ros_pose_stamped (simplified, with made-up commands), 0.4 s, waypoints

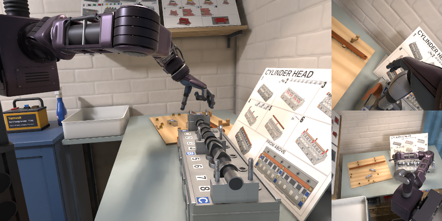R 420 -411 148, 0 -2 -100, 73 -69 1, 81, tips 13 -11 103, 20 89 104, 5 90 105, -8 34 55, -18 33 49. Base. Camera -203 -811 294, 74 64 -21, 65 -76 -5
pose: {position: {x: 0.4195, y: -0.4105, z: 0.1483}, orientation: {x: 0.918, y: 0.396, z: -0.002, w: 0.009}}
gripper: {position: 0.0806}
thumb: {thumb_x: 0.0126, thumb_y: -0.0109, thumb_z: 0.1031}
index: {index_x: 0.0204, index_y: 0.0894, index_z: 0.1039}
middle: {middle_x: 0.0049, middle_y: 0.0898, middle_z: 0.1054}
ring: {ring_x: -0.0079, ring_y: 0.0342, ring_z: 0.0552}
little: {little_x: -0.0183, little_y: 0.0334, little_z: 0.0494}
base: {forward: 0.0000, left: 0.0000, turn_left: 0.000}

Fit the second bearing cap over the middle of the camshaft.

pose: {position: {x: 0.4937, y: -0.3456, z: 0.1148}, orientation: {x: 0.800, y: 0.600, z: 0.001, w: 0.006}}
thumb: {thumb_x: 0.0128, thumb_y: -0.0111, thumb_z: 0.1035}
index: {index_x: 0.0204, index_y: 0.0890, index_z: 0.1050}
middle: {middle_x: 0.0049, middle_y: 0.0903, middle_z: 0.1053}
ring: {ring_x: -0.0080, ring_y: 0.0344, ring_z: 0.0552}
little: {little_x: -0.0179, little_y: 0.0331, little_z: 0.0506}
